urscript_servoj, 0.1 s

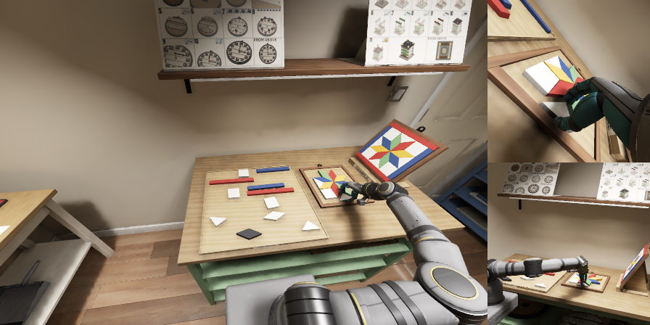R joints 99 75 77 78 -48 42 -38, 452 -395 31, 13 -1 -99, 99 3 13, 36, tips 13 15 104, 20 64 105, 5 64 105. Torso joints 512. Base. Camera 23 147 645, 76 -10 -64, -12 -99 0
servoj([1.7224, 1.3116, 1.3486, 1.3665, -0.8298, 0.7373, -0.6708])
rq_move(140)
set_thumb([0.013, 0.015, 0.104])
set_index([0.020, 0.064, 0.105])
set_middle([0.005, 0.064, 0.105])
set_torso([0.512])
set_base([0.000, 0.000, 0.0000])

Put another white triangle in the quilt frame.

servoj([1.7132, 1.3395, 1.3614, 1.3521, -0.8197, 0.7122, -0.6914])
rq_move(137)
set_middle([0.005, 0.065, 0.105])
set_base([0.000, 0.000, 0.0001])
